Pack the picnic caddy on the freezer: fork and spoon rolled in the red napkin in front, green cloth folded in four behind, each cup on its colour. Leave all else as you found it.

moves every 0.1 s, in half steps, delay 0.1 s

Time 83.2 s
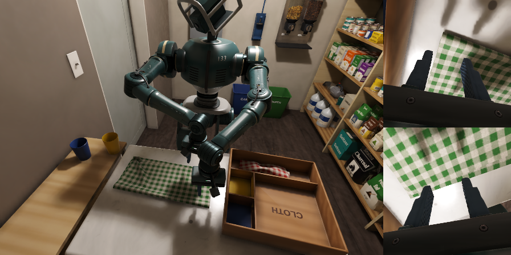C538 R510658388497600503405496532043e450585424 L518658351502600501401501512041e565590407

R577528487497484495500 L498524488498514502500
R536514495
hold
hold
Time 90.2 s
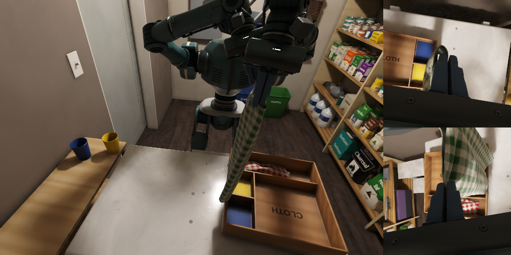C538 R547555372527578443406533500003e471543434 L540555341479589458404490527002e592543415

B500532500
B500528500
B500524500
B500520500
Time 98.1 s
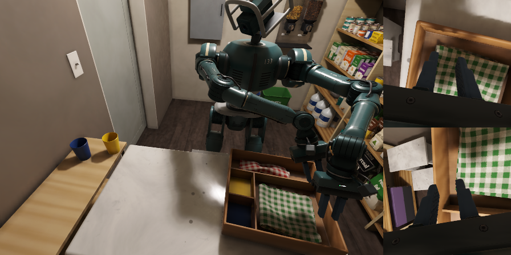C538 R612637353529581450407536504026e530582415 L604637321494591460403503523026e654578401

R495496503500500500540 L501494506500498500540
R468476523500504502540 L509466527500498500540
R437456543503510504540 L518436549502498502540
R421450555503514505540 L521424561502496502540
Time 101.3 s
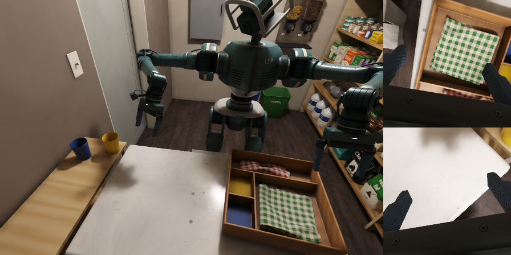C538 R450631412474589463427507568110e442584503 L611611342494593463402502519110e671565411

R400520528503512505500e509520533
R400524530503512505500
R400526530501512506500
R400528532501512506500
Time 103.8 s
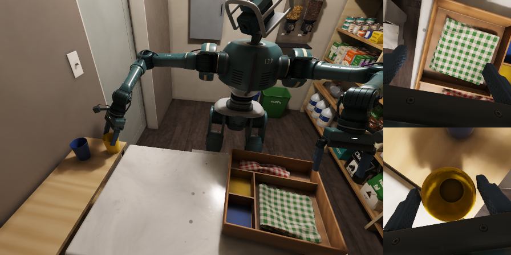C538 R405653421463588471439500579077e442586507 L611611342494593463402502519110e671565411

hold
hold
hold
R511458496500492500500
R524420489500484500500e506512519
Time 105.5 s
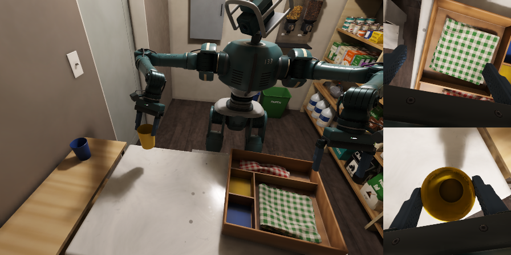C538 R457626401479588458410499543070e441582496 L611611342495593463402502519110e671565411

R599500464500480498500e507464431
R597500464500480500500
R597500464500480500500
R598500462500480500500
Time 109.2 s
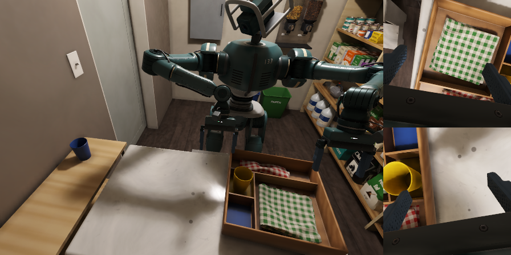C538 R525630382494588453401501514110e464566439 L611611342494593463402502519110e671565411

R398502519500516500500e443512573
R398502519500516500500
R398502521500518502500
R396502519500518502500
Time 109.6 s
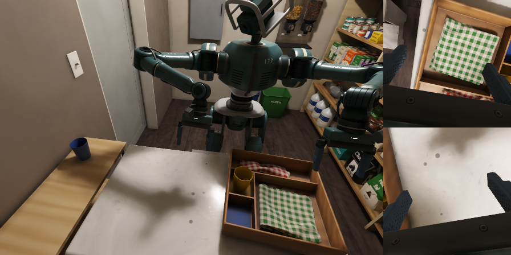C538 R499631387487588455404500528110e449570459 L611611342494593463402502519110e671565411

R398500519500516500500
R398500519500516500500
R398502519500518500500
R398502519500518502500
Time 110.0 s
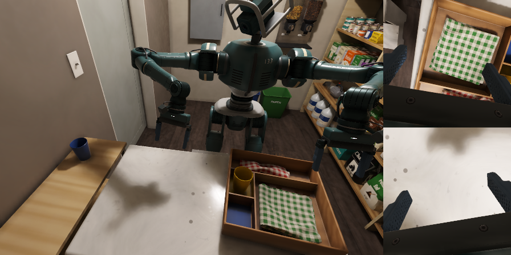C538 R476631392482588457408501540110e443575476 L611611342494593463402502519110e671565411

R398500519500516502500
R398500521500516500500
R398502521500518500500
R398502519500518500500
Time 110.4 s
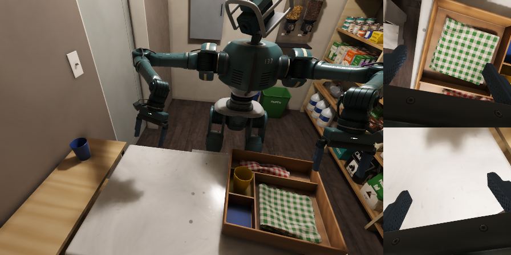C538 R455631396477588459413501550110e441579487 L611611342494593463402502519110e671565411

R398500519500516500500
R398500519500516502500
R398500519500518502500
R400500518500518500500
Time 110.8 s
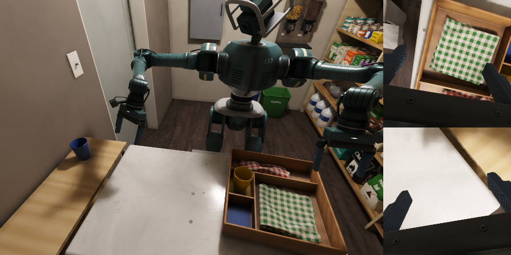C538 R429631400471588463422500562110e441582495 L611611342494593463402502519110e671565411

R398504521500516500500
R398506521500516500500
R400512522500516502500
R403516524500516502500
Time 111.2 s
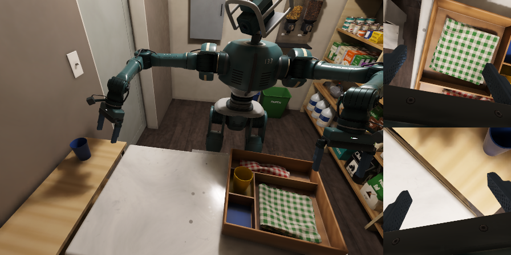C538 R409632405467588466429501570110e441582497 L611611342494593463402502519110e671565411

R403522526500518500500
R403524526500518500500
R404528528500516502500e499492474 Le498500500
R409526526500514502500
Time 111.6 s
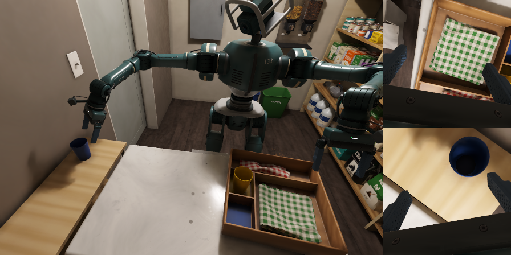C538 R385639411463589472440500580110e441582492 L611611342494593463402502519110e671565411

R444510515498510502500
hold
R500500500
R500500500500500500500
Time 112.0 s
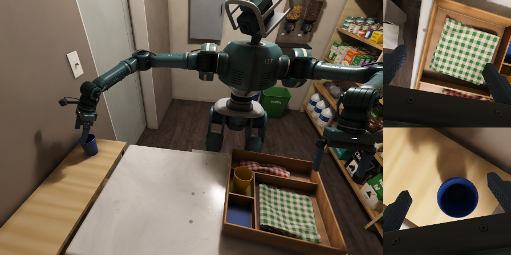C538 R378640413461588473443500582110e441581490 L611611342494593463402502519110e671565411

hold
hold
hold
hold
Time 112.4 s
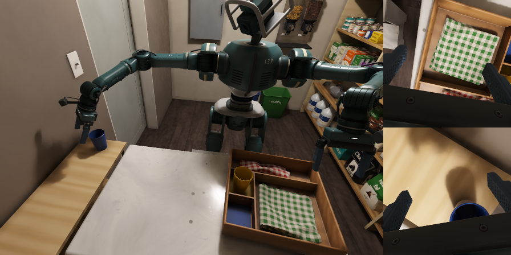C538 R378640414461588473443500582110e441581489 L611611342494593463402502519110e671565411

R524504528
R548506558
R555506570
R550510563500500500490
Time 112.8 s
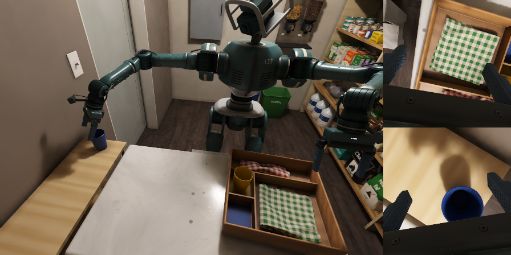C538 R384641422461588473443500582110e441584499 L611611342494593463402502519110e671565411

R525524534
R499538504
R488542492
R488538492
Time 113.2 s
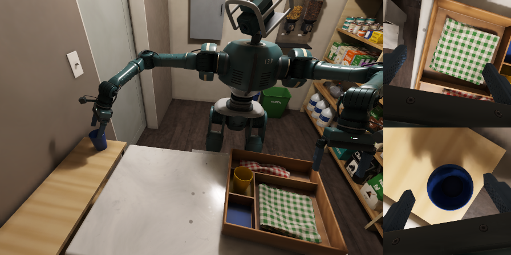C538 R388648427461588473443500582100e442587508 L611611342494593463402502519110e671565411

R493526495
R498516498
R500508500
hold
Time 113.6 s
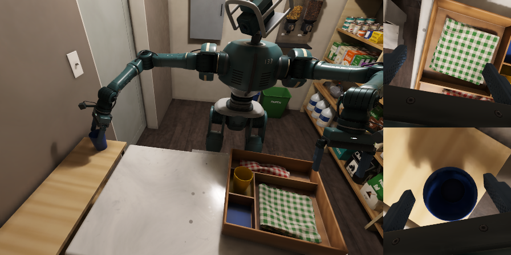C538 R387652426461588473443500582100e442586505 L611611342494593463402502519110e671565411

hold
R500500500500500500466
hold
hold
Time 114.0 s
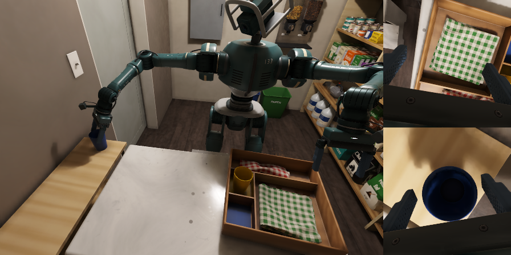C538 R387653426461588473443500582090e442586505 L611611342494593463402502519110e671565411

hold
hold
hold
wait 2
R509458494500492500500
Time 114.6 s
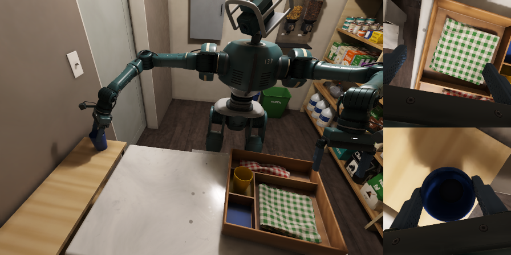C538 R387653426461588473443500582069e442586505 L611611342494593463402502519110e671565411

R522420485500484500500
R538412478500482500500
R553424469500482500500e502506502
R565438460500482500500e499504494
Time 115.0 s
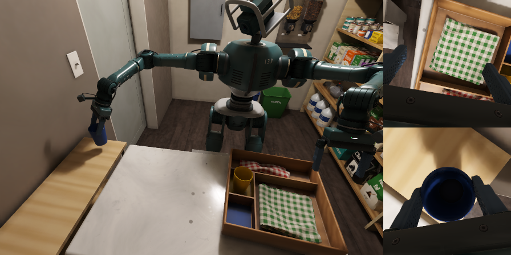C538 R392639424464588470436500577069e443586508 L611611342494593463402502519110e671565411

R575450456500482498500e498498488
R583464455502482500500
R586476452500482500500
R588488450500482500500
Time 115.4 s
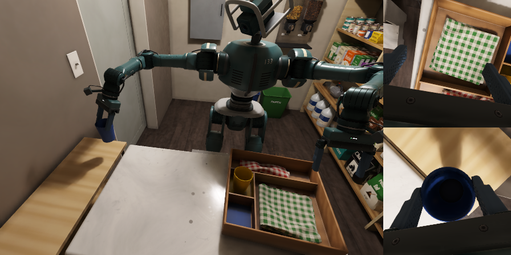C538 R408628414468588465426500567069e442586506 L611611342495593463402502519110e671565411

R591494447500482498500
R591500447500482498500
R592502449500482500500
R592500449500482500500
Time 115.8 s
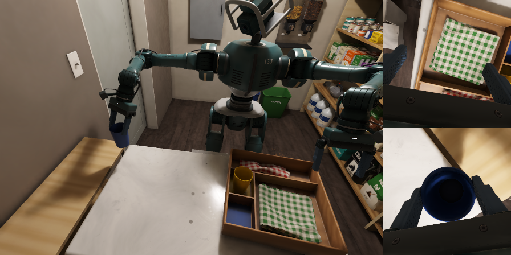C538 R428626403474588461417500556069e441583499 L611611342495593463402502519110e671565411

R591500447500482500500
R591500447500482498500e504474440
R591500447500482498500e507470435
R591498447500482500500e511472433
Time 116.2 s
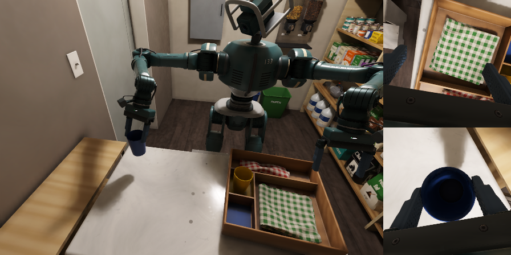C538 R451626389480588458410500543069e442576483 L611611342495593463402502519110e671565411

R592500449500482500500e516478427
R592500449500482500500e520482427
R589500447500482498500e524480428
R591500447498482498500e530480427
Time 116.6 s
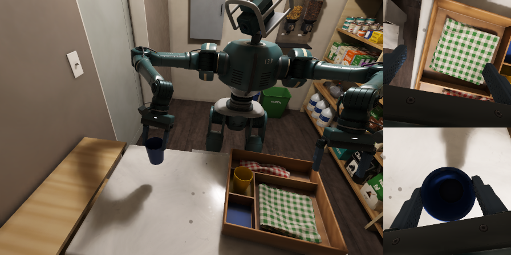C538 R472626378486589456404500530069e446571466 L611611342495593463402502519110e671565411

R591500447500482500500
R592500449500480500500
R591500447500482500500
R591500447500482500500
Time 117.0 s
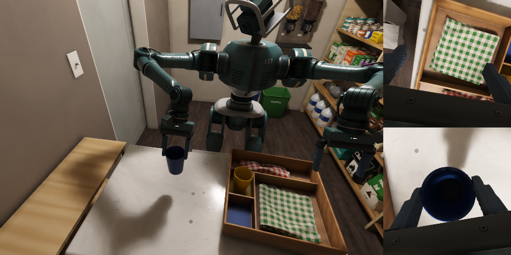C538 R493626366492588454401500516069e455569450 L611611342495593463402502519110e671565411

R591498447498482498500
R592500449498482498500e557494438
R591500447500484500500e565492438
R591500447500486500500
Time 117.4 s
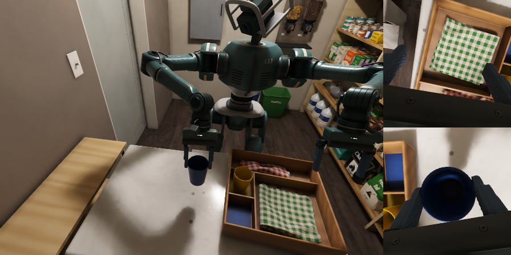C538 R511626356498588453400500504069e464568438 L611611342495593463402502519110e671565411

R592504449500488500500
R588508452500492500500
R584512452498496500500
R575524458
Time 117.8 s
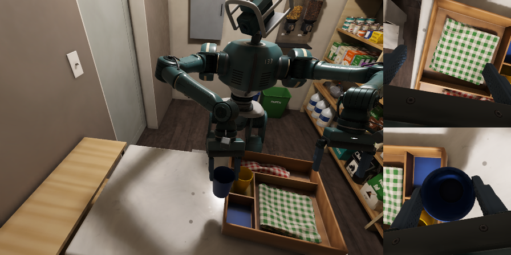C538 R533627343502589454400500495069e486570423 L611611342495593463402502519110e671565411

R562538465
R542556475 L500500500
R524570487
R509574496
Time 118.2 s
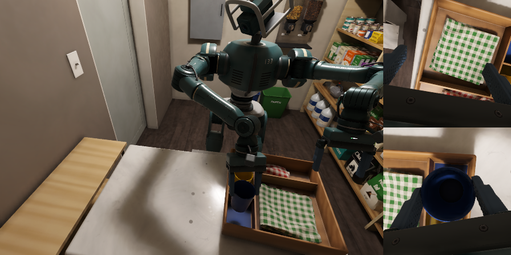C538 R545635336502588453400500495069e496575418 L611611342495593463402502519110e671565411

R502570500
R500546500
R498520500500500498517
R498506500
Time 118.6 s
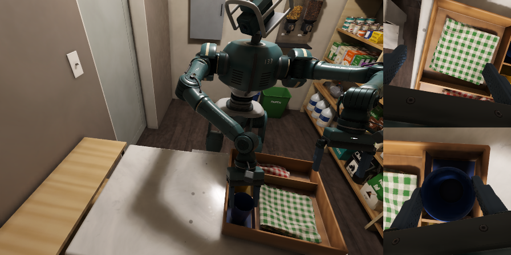C538 R546650335502588453400500495070e499583417 L611611342494593463402502519110e671565411

hold
hold
hold
hold
R494462511500500502500 L515494544
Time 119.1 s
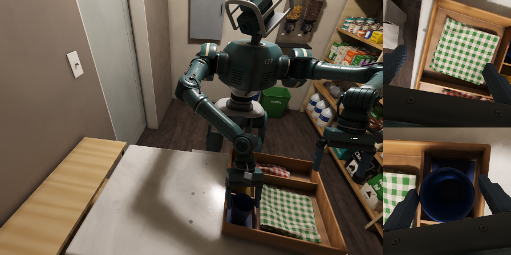C538 R546651335503588453400500495086e498583417 L611611342494593463402502519110e671565411

R487426525502500502500 L532488587
R476420542 L539484604
R464438554504500501524 L537486603e565498558
R458454566509502502500e439454533 L535490601e561502561
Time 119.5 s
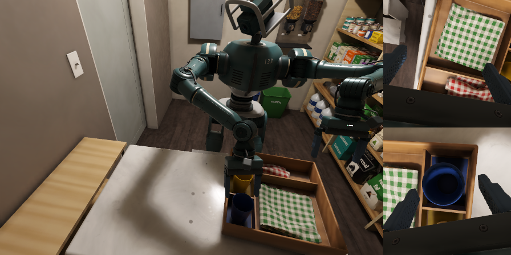C538 R543638341502589454400500494086e492576420 L616609357494593463402502519110e682565419

R461464577509502502500 L535490603e557506562
R469470588509502502500 L537488605
R476474595509502502500 L534488595
R485478599509502502500 L520494557
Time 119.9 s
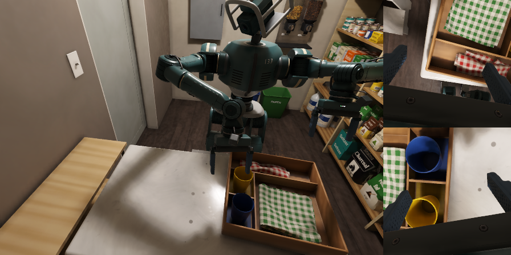C538 R535629358501591459400499496110e478567428 L624607379494593462402502519110e694566432

R492482600509502502500 L508500521
R492482600509502502500
R492480602508502500500e471476537
R492480604510502500500
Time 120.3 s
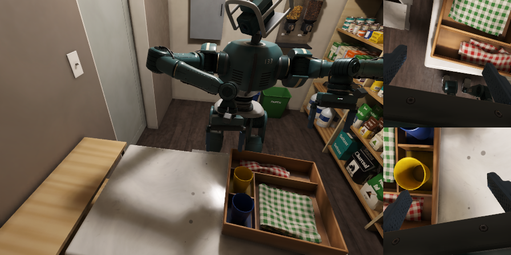C538 R533625379499593463400497497110e469562436 L627607387494593463402502519110e698568437

R492482602511502502500
R492482602509502502500
R492480602509502502500
R492480602509502502500e482480534
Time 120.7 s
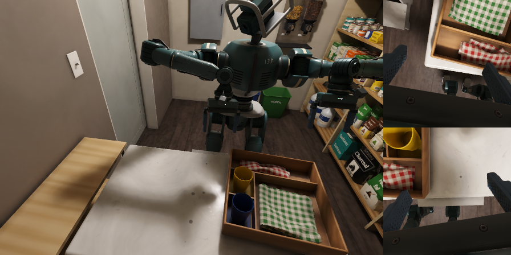C538 R531620402498595469400497498110e462558444 L627607387495593463402502519110e698568437

R495482595509502502500e486478531
R495490558
R500498518
hold
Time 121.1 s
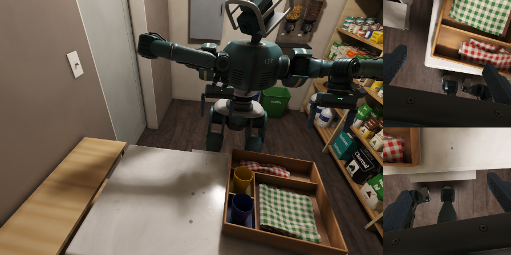C538 R529616421496596473400495499110e459555451 L627607387495593463402502519110e698568437

hold
hold
hold
hold
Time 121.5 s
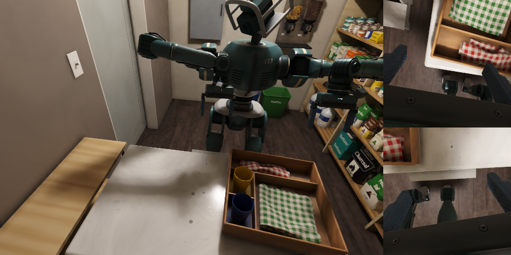C538 R530617421496596474400495499110e459555451 L627606387495593463402502519110e698568437

hold
hold
hold
hold
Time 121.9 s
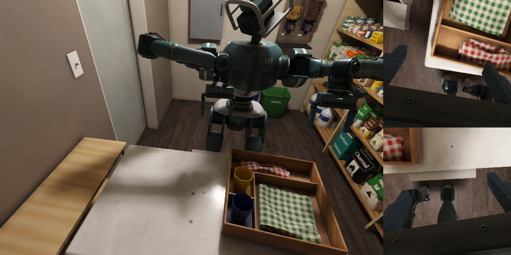C538 R530617421496596474400495499110e459555451 L627606387495593463402502519110e698568437

hold
hold
hold
hold
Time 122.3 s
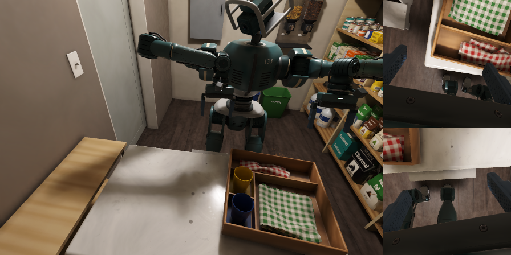C538 R530617421496596474400495499110e459555451 L627606387495593463402502519110e698568437

done
